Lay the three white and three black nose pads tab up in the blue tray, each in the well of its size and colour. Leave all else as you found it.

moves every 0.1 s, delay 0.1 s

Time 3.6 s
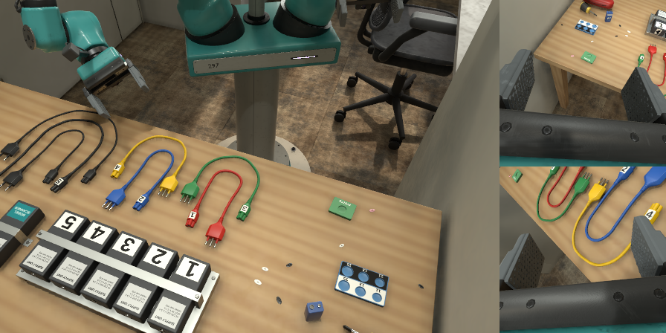C550 R434642408555544429417535457094 L562600423501530405401510502094

hold
R500497498
R499492495498499501500
R498482490496497503500
R498472483495495504500
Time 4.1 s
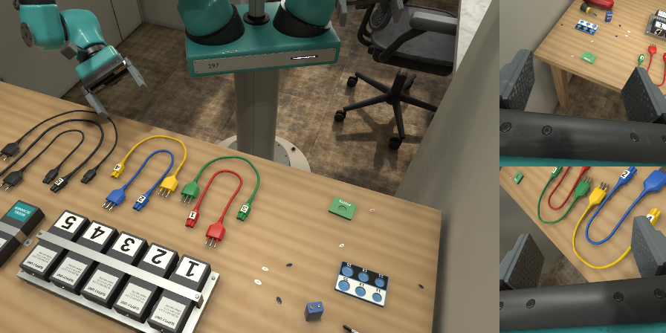C550 R433638406556543429417532454094 L562600423501530405401510502094

R499460475494493506500
R499450469493492507500
R501444464493492508500
R504444461494492509500
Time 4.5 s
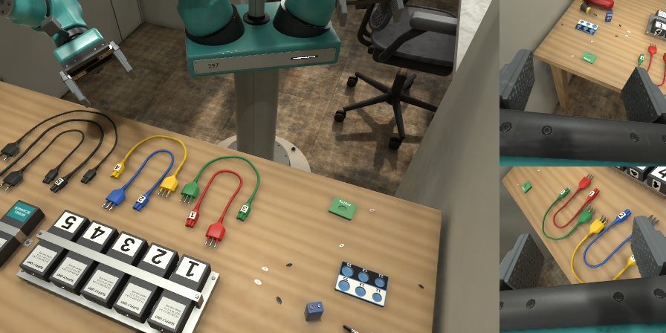C550 R433617392560541432421519442094 L562600423501530405401510502094

R509447459495492509500
R513451455496493508500
R519461451498495507500
R526469448499495507500
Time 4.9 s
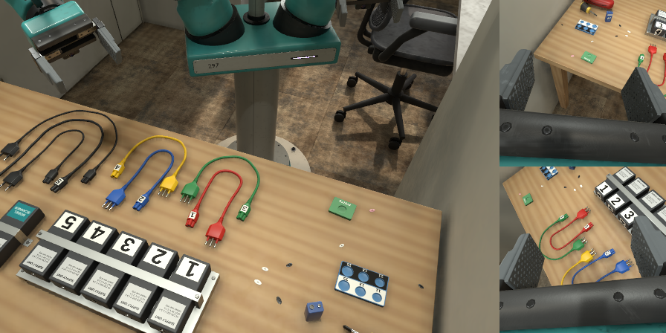C550 R439595373562545436426506433094 L562600423501530405401510502094

R534480446500496507500
R540491446502497507500
R544503451503497506500
R549512453503497505500
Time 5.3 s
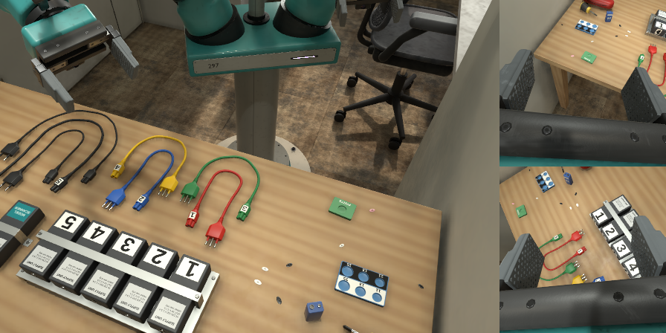C550 R456590350561553441430500428094 L562600423501530405401510502094

R550519458503498505500
R552525463503498505500
R553530468504498504500
R555536471504498504500
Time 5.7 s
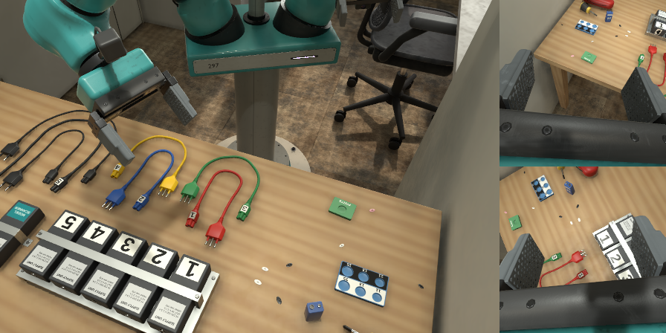C550 R479599333559561447433500425094 L562600423501530405401510502094

R554538477504498504500
R554540481504498504500
R554543484504498504500
R553545488503498504500
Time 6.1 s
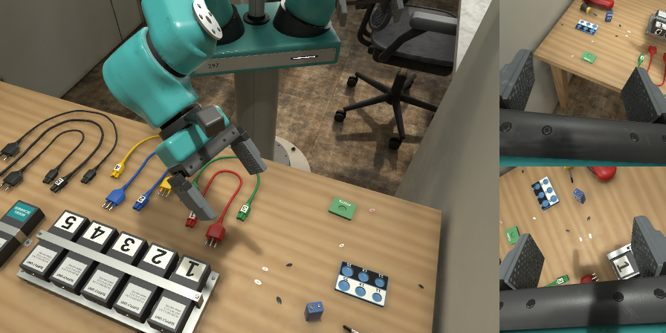C550 R503616324557567453436500423094 L562600423501530405401510502094

R553548492503498504500
R551548495504497504500
R546544497503497504500
R536536500502498503500
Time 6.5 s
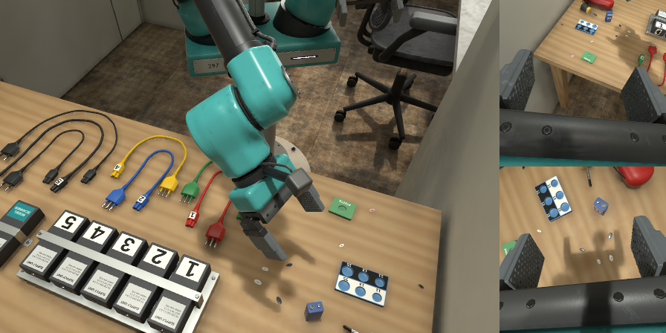C550 R526636321554573459439500421094 L562600423501530405401510502094

R525526501502499502500
R515517501
R508509501500500501500
R502503501
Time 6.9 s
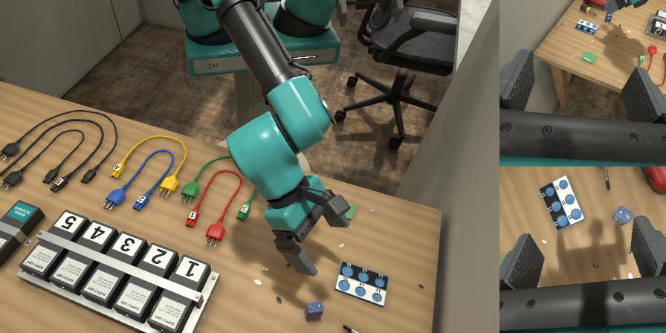C550 R533644322553575460440500420094 L562600423501530405401510502094

hold
R500500500
R500500500500500500460
R498500500500500500460
R494501501500500500460
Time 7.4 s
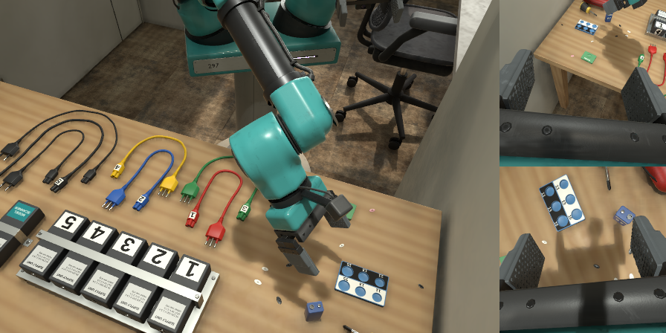C550 R534644322552575460440500420084 L562600423501530405401510502094

R487508502500499499460
R480517503500499499460
R476525504500500499461
R474529504
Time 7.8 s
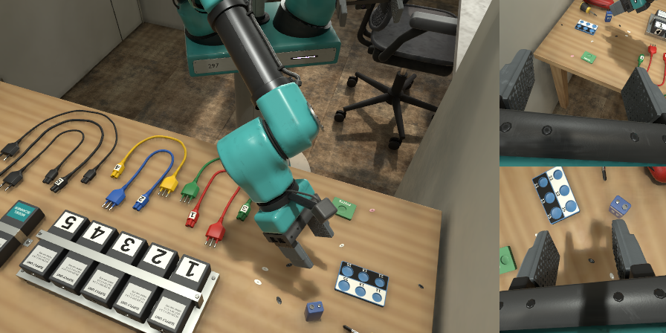C550 R527649323553575460440500420048 L562600423501530405401510502094

R473534503
R474537503
R480533503501501501500
R486525503
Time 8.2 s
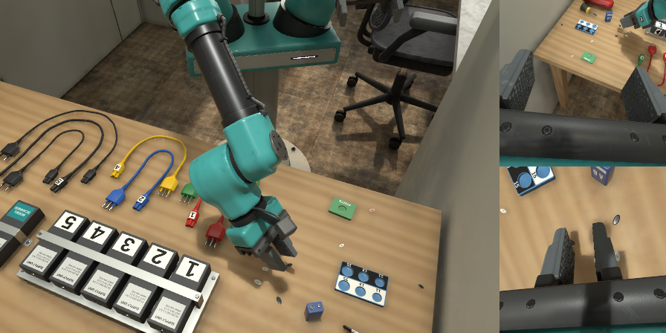C550 R516664324554575460440500420023 L562600423501530405401510502094

R492515501
hold
hold
hold
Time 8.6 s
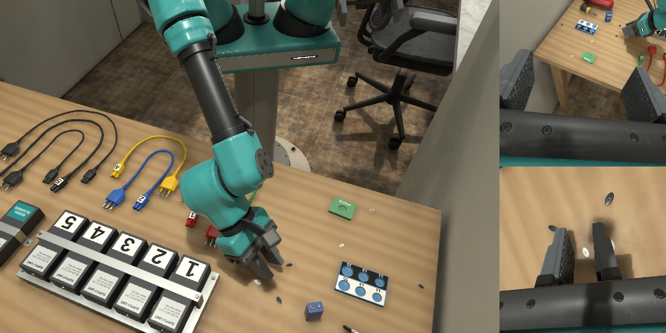C550 R513669325553575460440500420023 L562600423501530405401510502094

R500501501
R500506501500496500500
R500509501500493500500
R500507500500495500500
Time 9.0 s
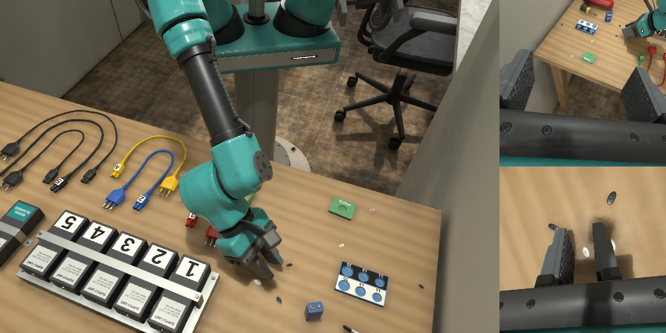C550 R513672325555575463444500417023 L562600423501530405401510502094

hold
hold
R501500500
R501498500
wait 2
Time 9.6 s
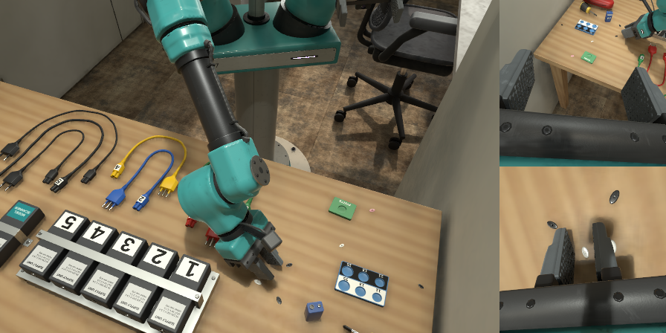C550 R513672325555575464445500416023 L562600423501530405401510502094

hold
R500499500500500500497
hold
R500500500500500500497
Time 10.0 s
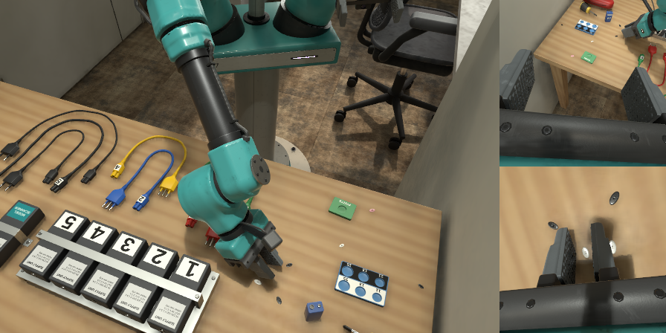C550 R513671325555575464445500416020 L562600423501530405401510502094

hold
R500500500500500500497
hold
R500500500500500500497
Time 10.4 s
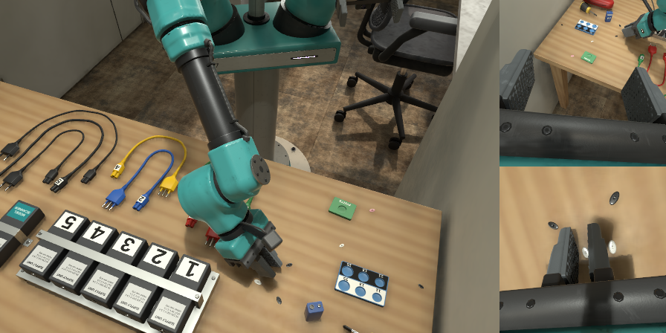C550 R513671325555575464445500416014 L562600423501530405401510502094

hold
R500500500500500500497
hold
R500500500500500500497
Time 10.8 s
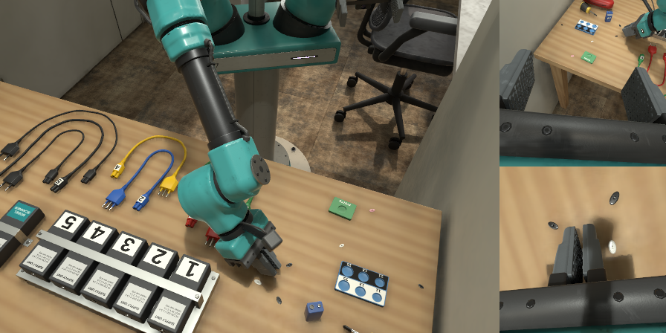C550 R513671325555575464445500416006 L562600423501530405401510502094

hold
hold
hold
hold
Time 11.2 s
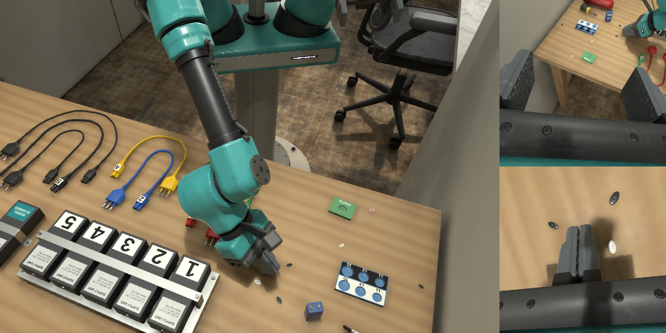C550 R513671325555575464445500416000 L562600423501530405401510502094

hold
R507495498
R517489495500501500500
R533486490499503500500
R546487486499505500500
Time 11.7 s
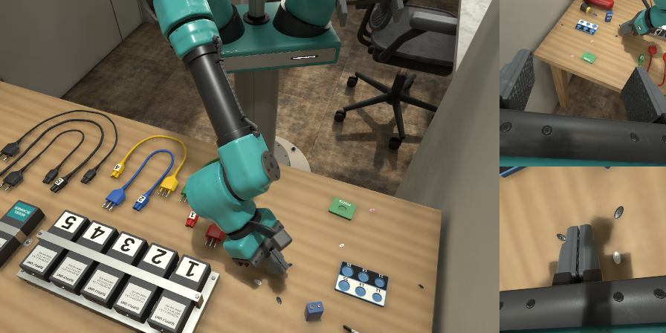C550 R520667322555575463443500418000 L562600423501530405401510502094

R553491485499506500500
R553495485499507499500
R554500485499508498500
R549505485498508498500
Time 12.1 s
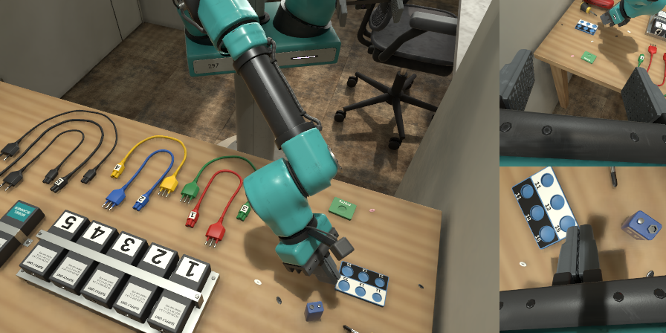C550 R544665316552574457435501424000 L562600423501530405401510502094

R538508489498506498500
R523509494499504498500
R510506497499502499500
hold
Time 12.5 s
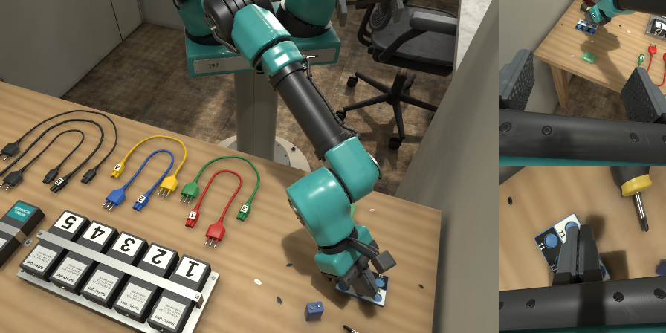C550 R555668313550572453431501428000 L562600423501530405401510502094

hold
R500503500
R500506500500500500523
R499505500
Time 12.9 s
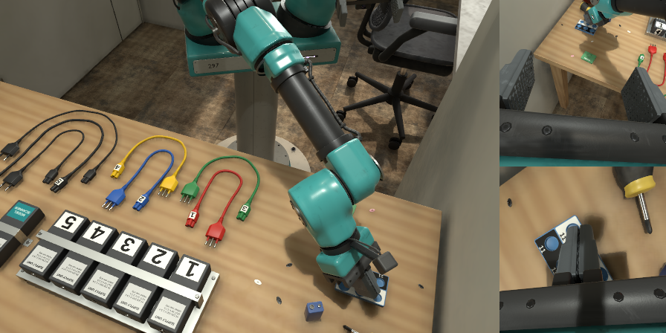C550 R555669313550572452431501428001 L562600423501530405401510502094

R499501500
hold
hold
hold
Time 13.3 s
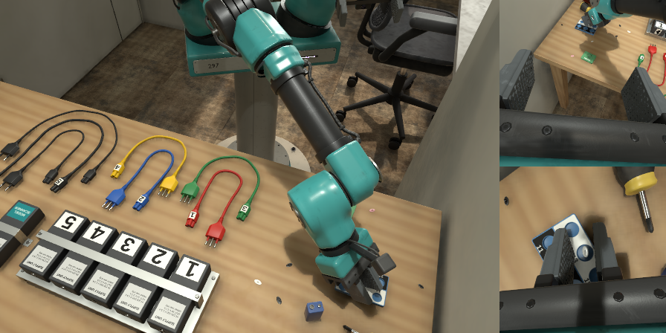C550 R555670313550572452431501428023 L562600423501530405401510502094

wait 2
R492495501500499501500
R482490502501497503500
R465488504502495505500
R452491506504493506500
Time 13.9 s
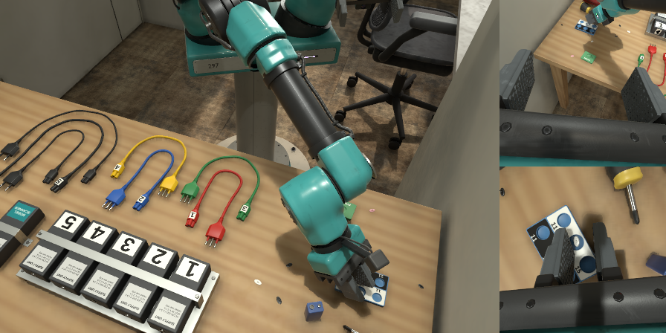C550 R547666314549575455434499425023 L562600423501530405401510502094

R444494507505492506500
R442499507505491506500
R443505507504491505500
R446510507504492504500
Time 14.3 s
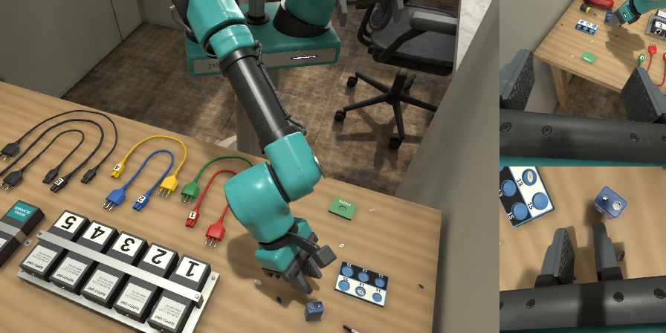C550 R522666317547581466444498417023 L562600423501530405401510502094

R460512505504494503500
R476512503503496502500
R490507501
R496502500501500500500
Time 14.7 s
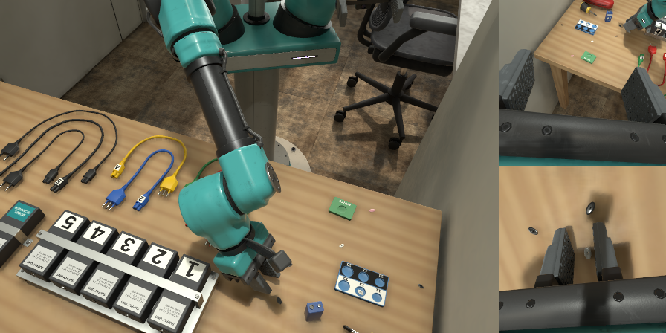C550 R510670318547584472449500414023 L562600423501530405401510502094

hold
R500501500
hold
hold
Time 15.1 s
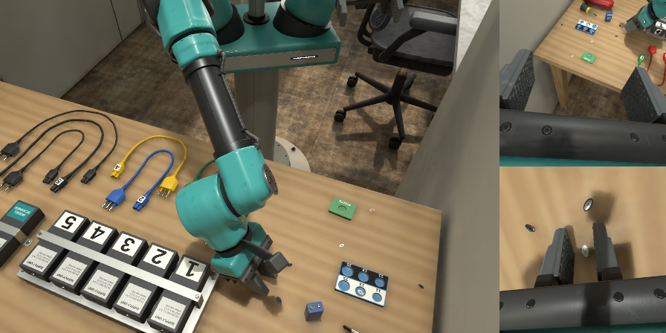C550 R510670318547584473449500414023 L562600423501530405401510502094

R500503500
R500506500
R500505500
hold
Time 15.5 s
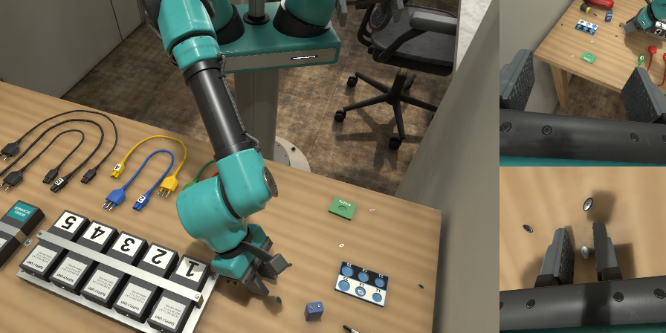C550 R510672318547584473449500414023 L562600423501530405401510502094

hold
R500500500500500500497
R500500500500500500496
hold
R500500500500500500497
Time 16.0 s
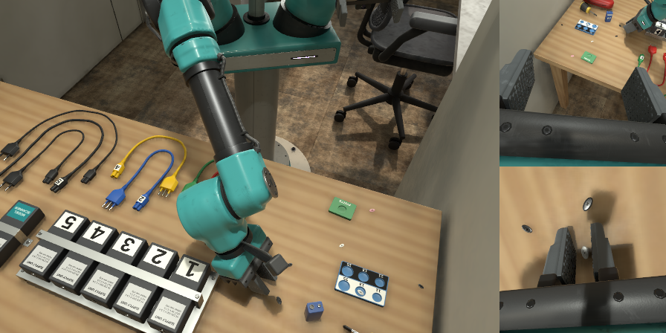C550 R510672318547584473449500414019 L562600423501530405401510502094

hold
R500500500500500500497
hold
R500500500500500500497
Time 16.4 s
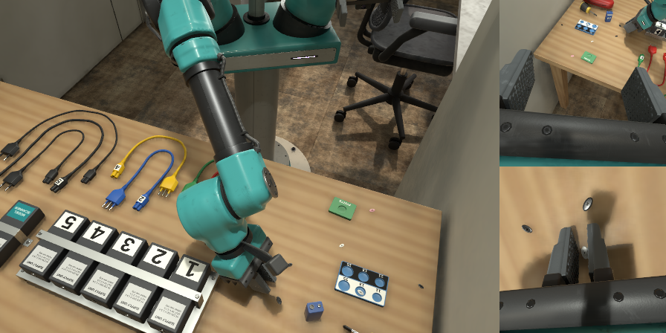C550 R510672318547584473449500414013 L562600423501530405401510502094

hold
R500500500500500500497
hold
R500500500500500500497
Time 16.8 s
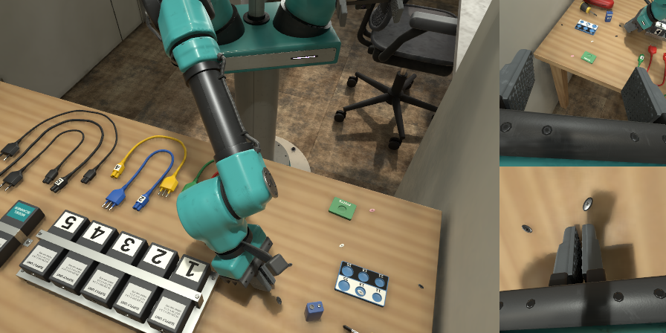C550 R510672318547584473449500414005 L562600423501530405401510502094

hold
hold
hold
hold
R507494500499501500500
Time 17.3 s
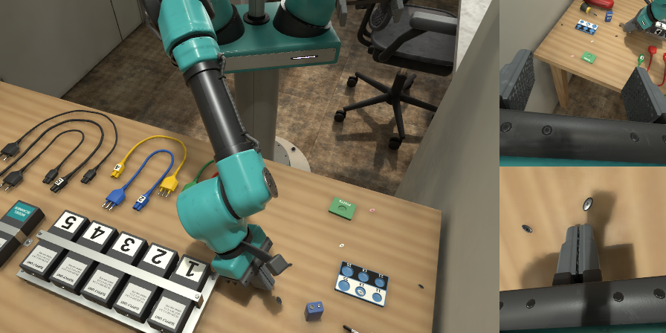C550 R510672318547584473449500414000 L562600423501530405401510502094

R516489499498503499500
R530486498497506498500
R541487497496508498500
R548489497495509496500
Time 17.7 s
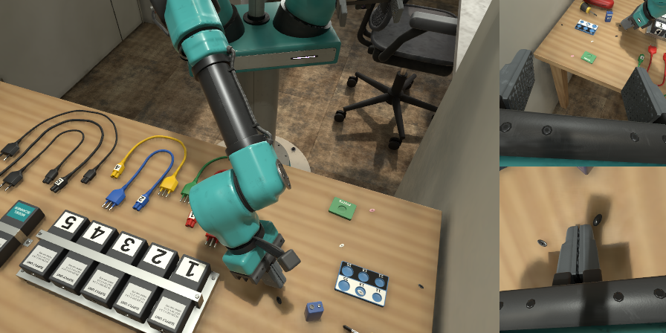C550 R519667318547582467444499417000 L562600423501530405401510502094

R549494496495510495500
R549500497496509494500
R546504497496508493500
R532507497497506495500
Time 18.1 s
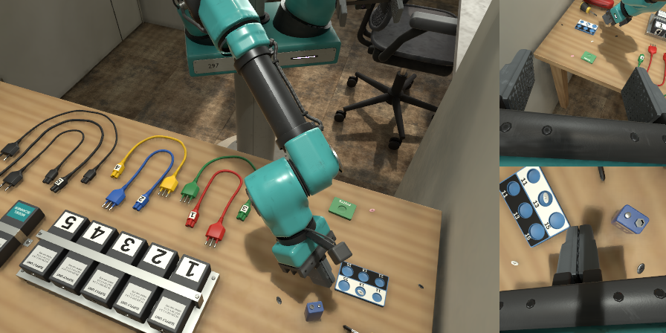C550 R541665316548576455433499426000 L562600423501530405401510502094

R519508498498504497500
R509506499499502498500
R503502500
hold
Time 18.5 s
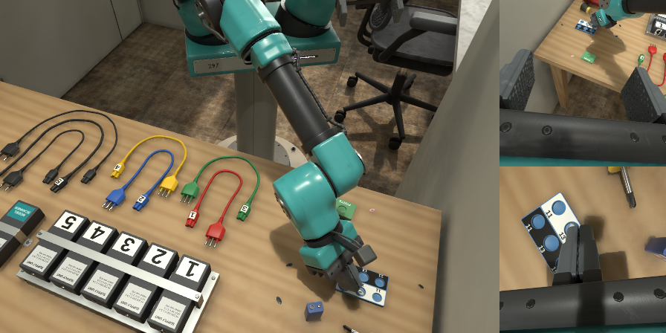C550 R548668316548573451429500430000 L562600423501530405401510502094

hold
R500503500
R500506500500500500523
hold
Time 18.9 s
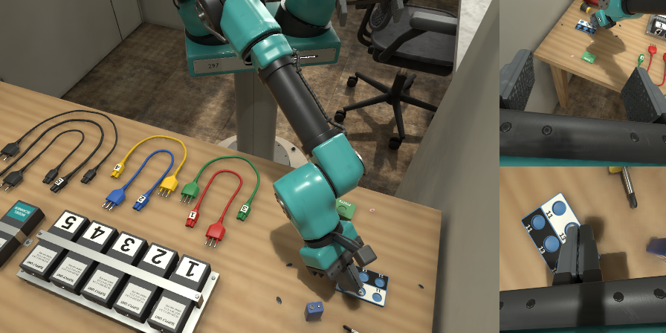C550 R548669316548573451429500430000 L562600423501530405401510502094

hold
hold
hold
hold
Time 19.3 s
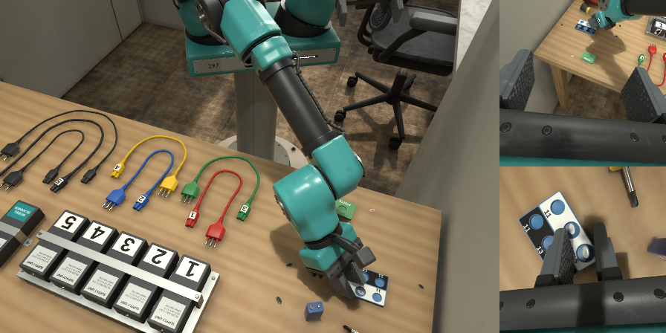C550 R548670316548573451429500430023 L562600423501530405401510502094

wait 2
R506495501500499499500
R514489501499497498500
R527487501497494497500
R538489501497492496500
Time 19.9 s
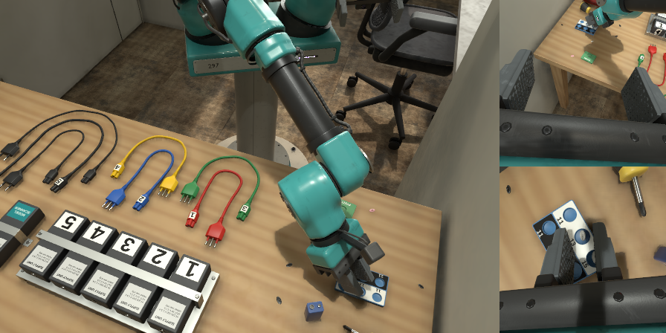C550 R555666316553570452432501426023 L562600423501530405401510502094

R545493501496491494500
R546497501495490492500
R544503502494490491500
R541507502493490490500
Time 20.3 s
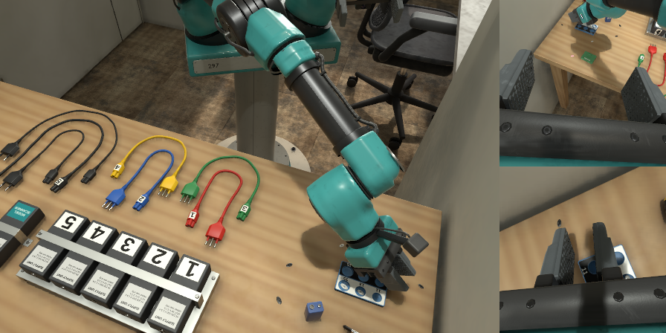C550 R575664317566561456444501417023 L562600423501530405401510502094

R530511501494493492500
R517511500496496495500
R508506500498498497500
R502503500
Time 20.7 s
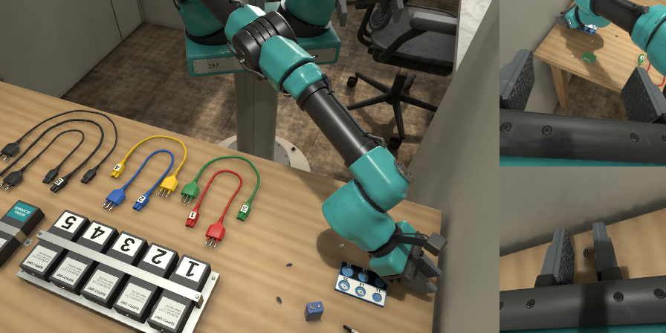C550 R584669318574552458450501413023 L562600423501530405401510502094

hold
hold
R500505499
R500509499
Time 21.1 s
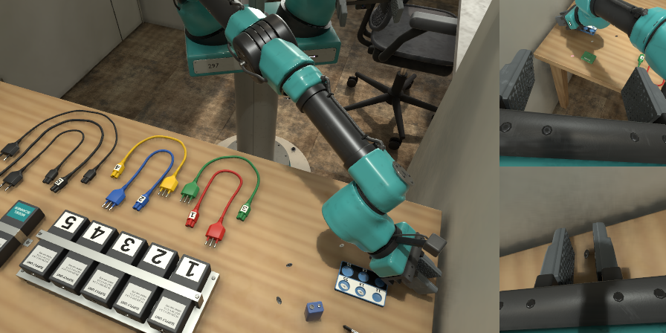C550 R584669317575552458450501413023 L562600423501530405401510502094

R500508500
hold
hold
R501499500
R501498500
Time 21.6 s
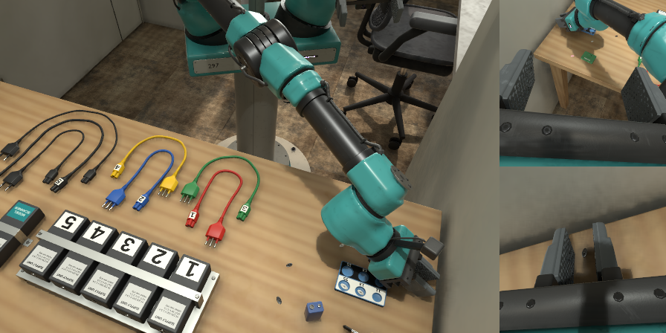C550 R584671317575552458450501413023 L562600423501530405401510502094

hold
hold
hold
R500499500500500500497
R500499500500500500496
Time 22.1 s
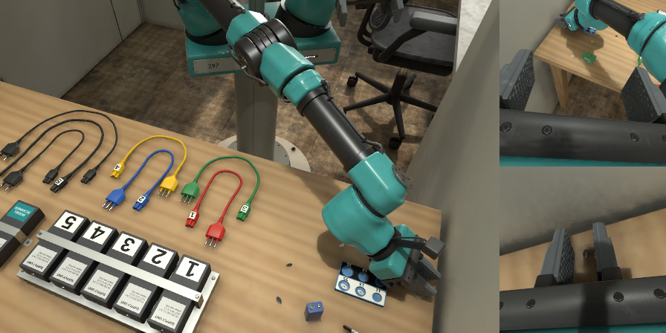C550 R584670317574552458450501413022 L562600423501530405401510502094

R500500500
R500501500500500500497
hold
R500500500500500500497
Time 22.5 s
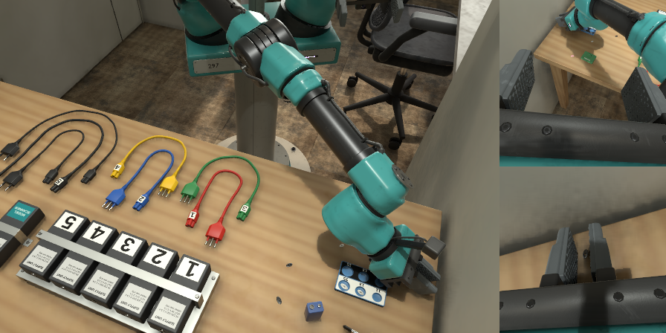C550 R584670317574552458450501413016 L562600423501530405401510502094

hold
R500500500500500500497
hold
R500500500500500500497
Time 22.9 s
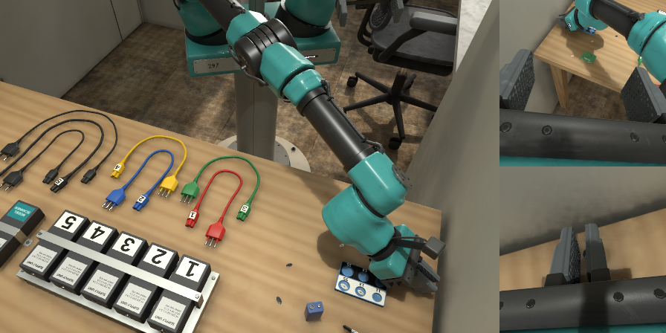C550 R584670317574552458450501413010 L562600423501530405401510502094

hold
R500500500500500500497
hold
hold
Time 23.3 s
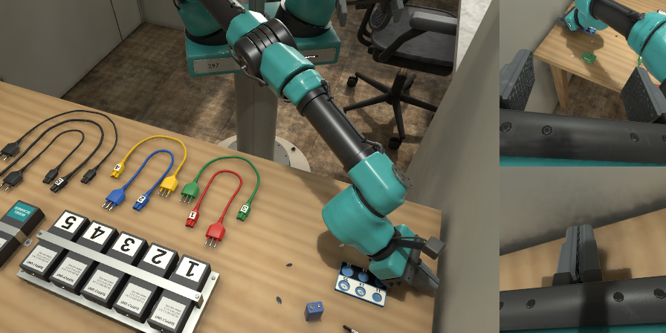C550 R584670317574552458450501413000 L562600423501530405401510502094

hold
hold
R492491500
R482483501
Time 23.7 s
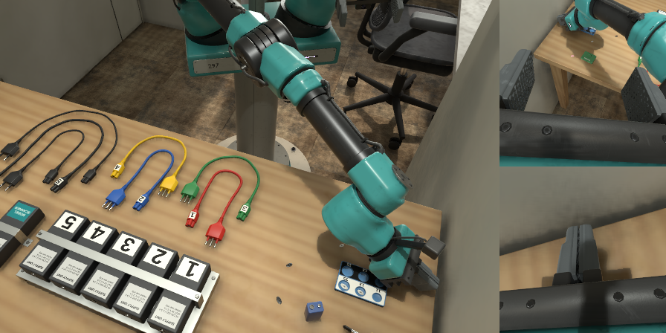C550 R583669317575552458450501413000 L562600423501530405401510502094

R467484502500500501500
R457493504501501501500
R463501503501502501500
R477509502501502501500
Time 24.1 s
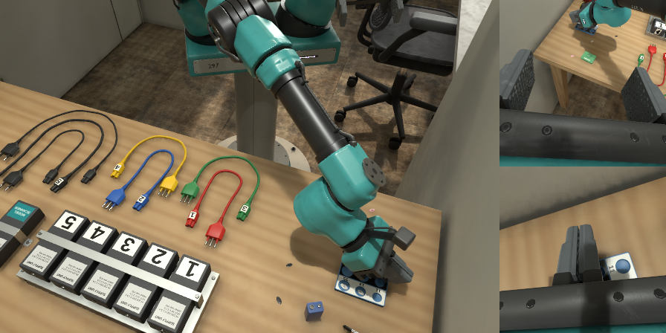C550 R567665318573552456448500414000 L562600423501530405401510502094

R490509501
hold
hold
R500503500
R501506500500500500523
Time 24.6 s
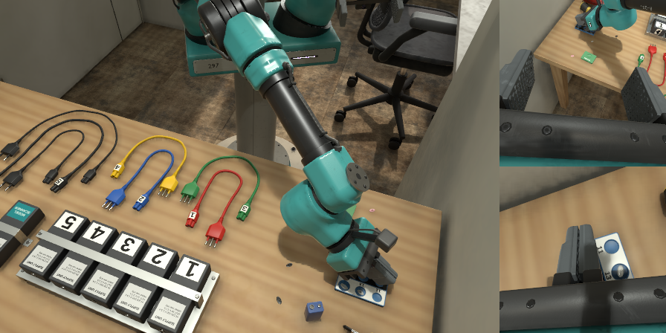C550 R565667318572553456448501415000 L562600423501530405401510502094

hold
hold
hold
R500501500
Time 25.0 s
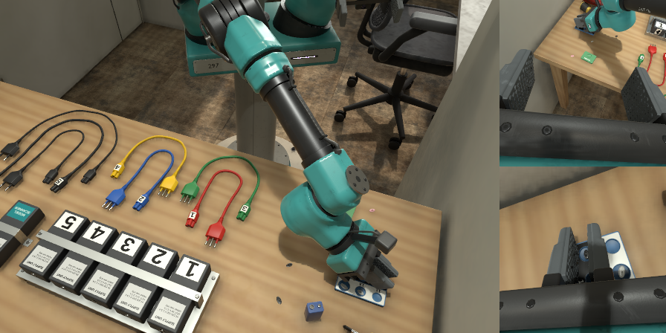C550 R565669318572553456448501415022 L562600423501530405401510502094

hold
hold
hold
R493491499498502497500
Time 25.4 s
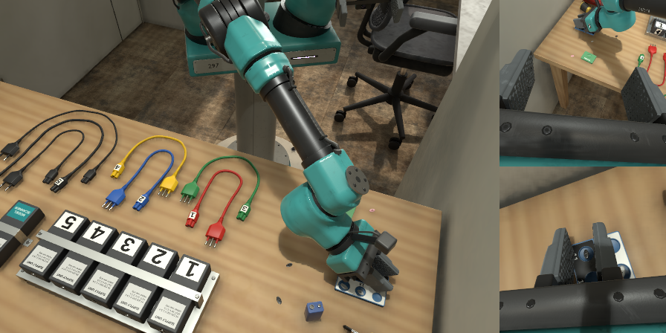C550 R565669318572553456448501415023 L562600423501530405401510502094

R486482498496505494500
R480481497495508494500
R478486497495510495500
R475488496496511495500
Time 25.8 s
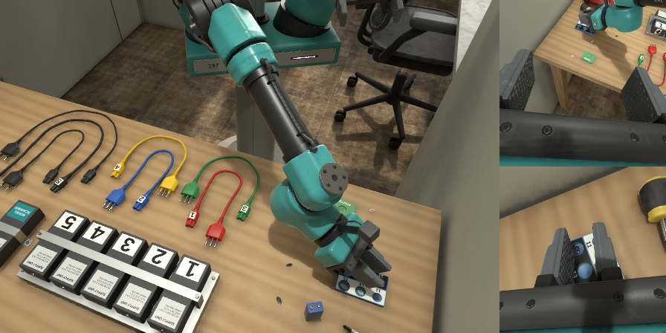C550 R557662317571544444438499421023 L562600423501530405401510502094

R475490496497512496500
R476493496499512498500
R477496496501511501500
R478498496501511502500
